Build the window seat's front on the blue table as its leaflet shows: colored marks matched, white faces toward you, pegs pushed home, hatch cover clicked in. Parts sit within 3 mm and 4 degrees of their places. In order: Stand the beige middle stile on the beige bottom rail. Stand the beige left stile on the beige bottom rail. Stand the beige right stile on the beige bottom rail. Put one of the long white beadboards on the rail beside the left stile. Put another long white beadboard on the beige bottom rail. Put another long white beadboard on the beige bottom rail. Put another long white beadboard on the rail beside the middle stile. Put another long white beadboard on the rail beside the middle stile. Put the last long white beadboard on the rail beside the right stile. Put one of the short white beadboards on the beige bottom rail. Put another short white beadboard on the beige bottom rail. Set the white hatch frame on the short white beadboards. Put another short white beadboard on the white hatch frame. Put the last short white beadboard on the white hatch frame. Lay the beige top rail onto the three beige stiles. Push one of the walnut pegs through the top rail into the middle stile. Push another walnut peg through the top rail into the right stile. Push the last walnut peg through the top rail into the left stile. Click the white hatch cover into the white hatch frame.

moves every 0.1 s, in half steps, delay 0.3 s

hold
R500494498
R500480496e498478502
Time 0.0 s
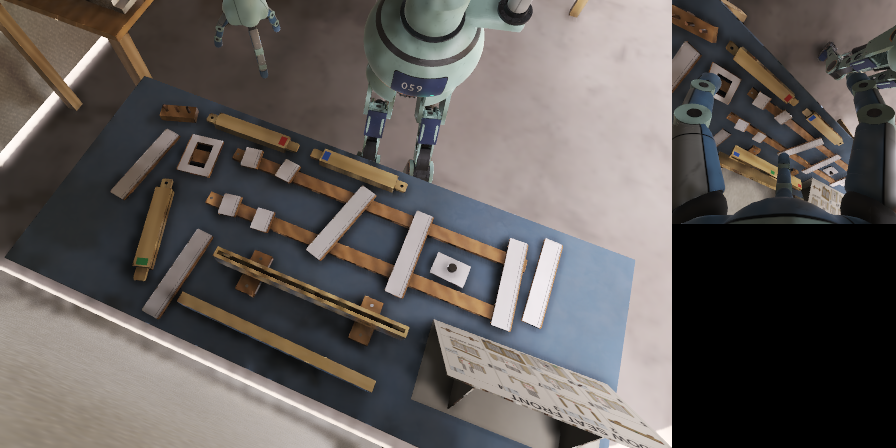C568 R456685439501600500599499486142t500418647i571541647m429541647e522568448

R500470498e494464501
R498472498e492462503
R500490502e494480501
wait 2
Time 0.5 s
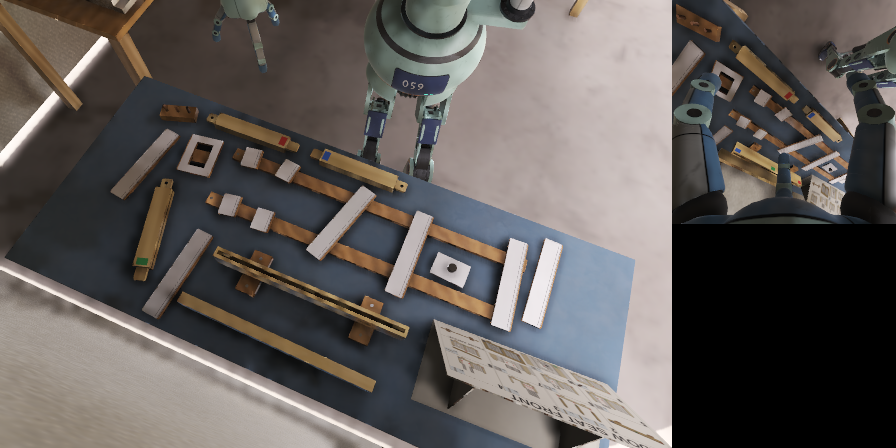C568 R456680439501600500599499486142t500418647i571541647m429541647e522564449

hold
hold
hold
B502498498
B505492492
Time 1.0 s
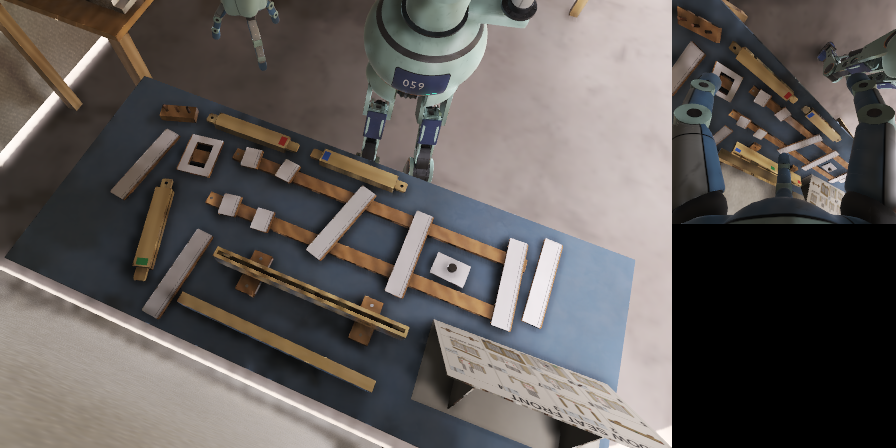C568 R456680439501600500599499486142t500418647i571541647m429541647e521561449

B508486485
B512479478
B515474473
B517469468
B518467466
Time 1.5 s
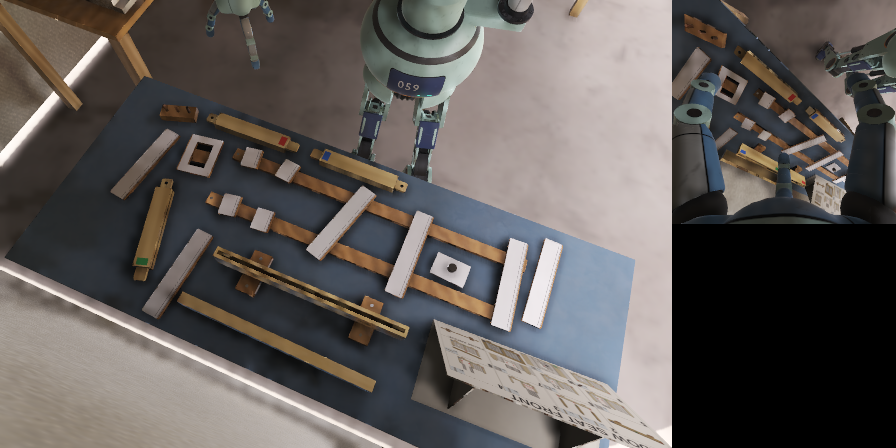C568 R451679441501600500599499483142t500418647i571541647m429541647e518561448

B519466465
B519467465
B518469467
B516472471
B513476475
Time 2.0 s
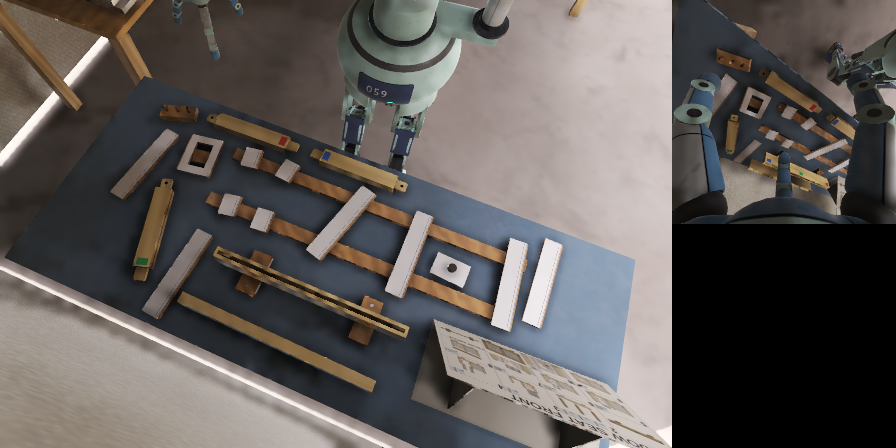C568 R429680448501600500596499471142t500418647i571541647m429541647e498561448

B510481481
B507488487
B504495494
hold
hold
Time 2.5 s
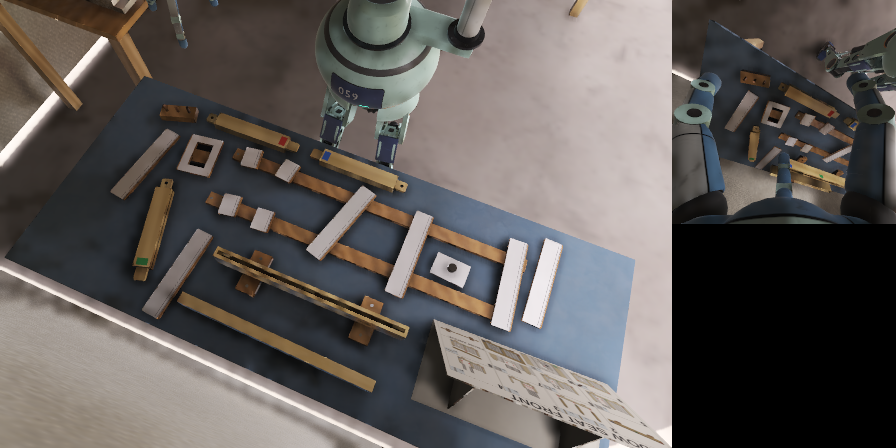C568 R414680456501600500592499462142t500418647i571541647m429541647e481561449

hold
hold
hold
hold
hold
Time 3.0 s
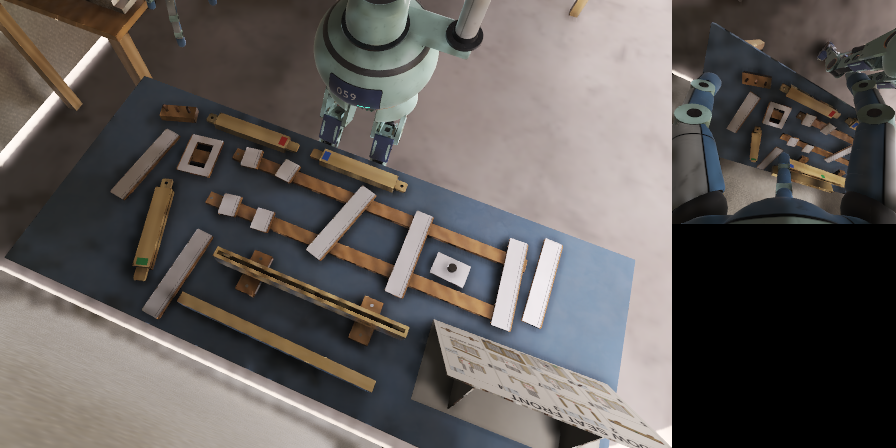C568 R414680457501600500592499461142t500418647i571541647m429541647e480561449

R496512478500496498500t500509500i492495500m508495500
R489526451501492494500t500512500i490494500m510494500
R484538424501490492500t500511500i490495500m510495500
R480550401499486490500t500508499i491495499m509495499
R479556389499486490500t500506500i491495500m509495500
R478562381501486492500t500505500i491494500m509494500
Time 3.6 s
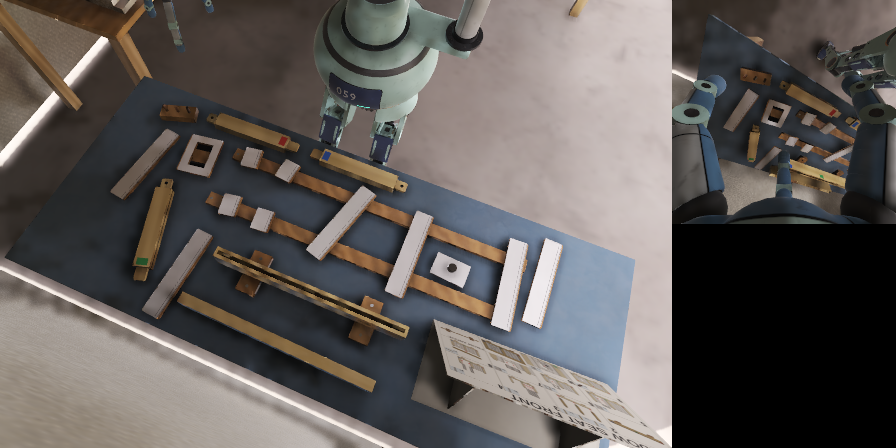C568 R413682451503600501593497464132t500426647i564537647m436537647e477563447

R476562381500486496500t500506500i490494500m510494500
R476560381500486496500t500507500i490494500m510494500
R478560381500488498500t500508500i490495500m510495500
R478562379500490500500t500508500i490494500m510494500
R478562379498490504500t500508500i491495500m509495500
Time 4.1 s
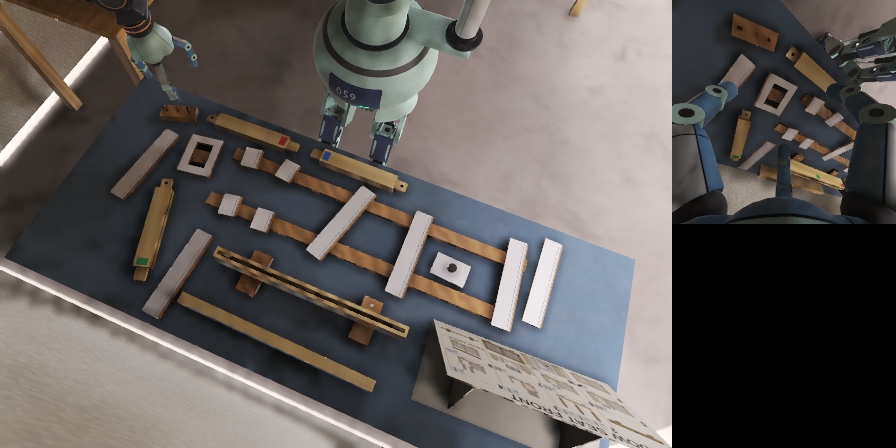C568 R407698421511599503597490477105t500436647i551529647m449529647e463577432

R478560381497492506500t500508500i496497500m504497500
R478562379497494506500t500509500i497498500m503498500
R476562381495494508500t500506500i499500500m501500500
R476562379493494509500t500507499i487493497m513493497
R477558385493496511500t500504500i499500500m501500500
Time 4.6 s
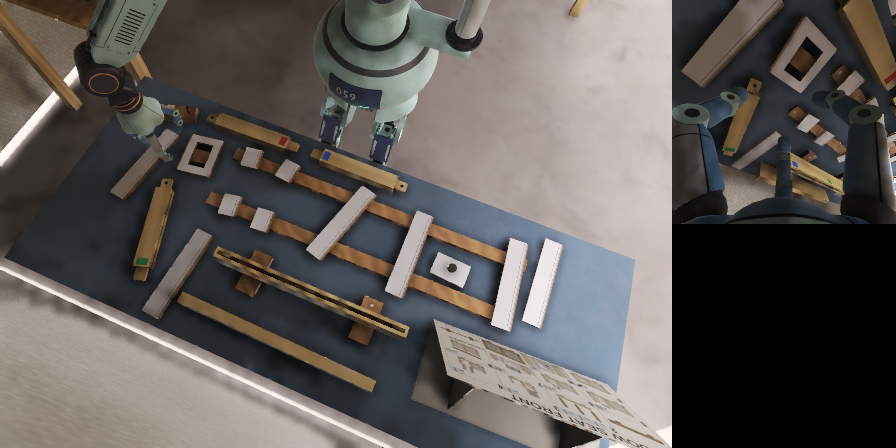C568 R401715388511599506599490486076t500449647i537522647m463522647e455597414

R482558400493498511500t500510498i489493497m511493497
R486556422491500509500t500502500i505503501m495503501
R488550455493500505500
R493540485t500497501
R496522500
